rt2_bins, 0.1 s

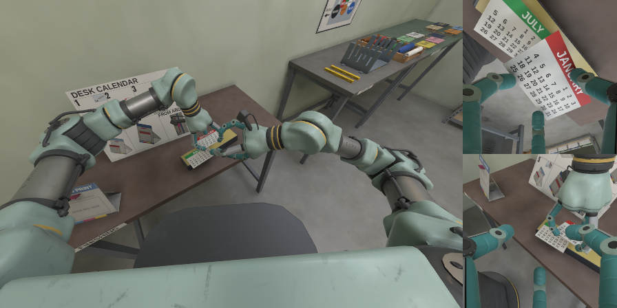R 405 -1 221, 32 81 -49, 76 -53 -38, 74, tips 0 -45 146, 38 22 146, -39 22 146. L 523 53 121, 2 -24 -97, 93 35 -6, 72, tips 0 51 147, 34 -23 146, -34 -22 146. Base. Camera 100 -5 586, 60 -4 -80, -7 -100 0

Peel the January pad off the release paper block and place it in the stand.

0 128 128 128 128 128 128 123 128 128 128 128 128 128 128 128 128 128 129 128 128 128 128 152 128 128 128 128 128 128 128 128 128 128 128 128
